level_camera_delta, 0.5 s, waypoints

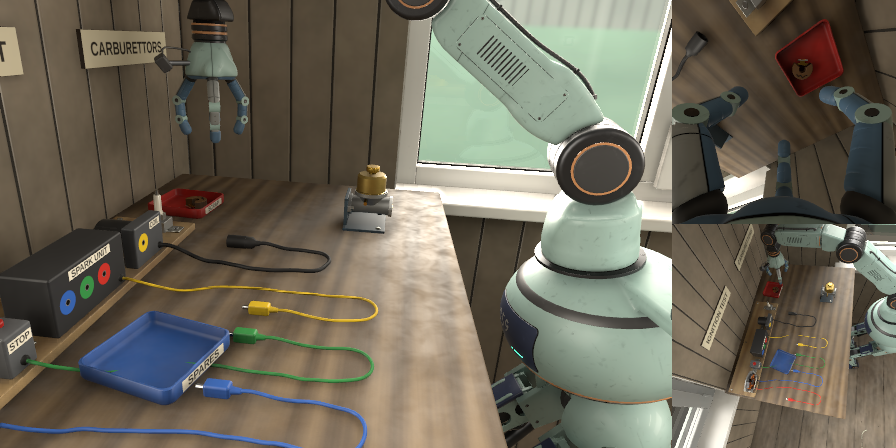R -216 165 892, -1 100 0, -28 0 96, 90, tips 0 -53 147, 46 26 147, -46 27 147. Base. Camera 325, 1 36 93, 100 -4 0

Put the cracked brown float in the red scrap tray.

R501499500500500500501t500500500i500500500m500500500 B500500500
